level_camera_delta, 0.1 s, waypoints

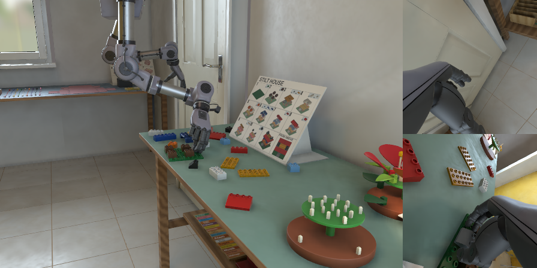R -17 399 1290, -34 94 -5, 27 4 -96, 42, tips 16 18 124, 23 76 125, 5 75 125, -11 40 61, -27 38 56. L -169 277 2027, -50 85 19, -87 -48 -15, 96, tips 15 12 123, 26 -105 124, 5 -106 125, -16 -106 122, -39 -101 104. Base. Camera 428, 0 26 97, 100 0 0

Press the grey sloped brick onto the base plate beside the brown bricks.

R500490500500500499499t499500500i500499500m500500500r500500503l500500503 L500500500500500500500l500499499 B500500500
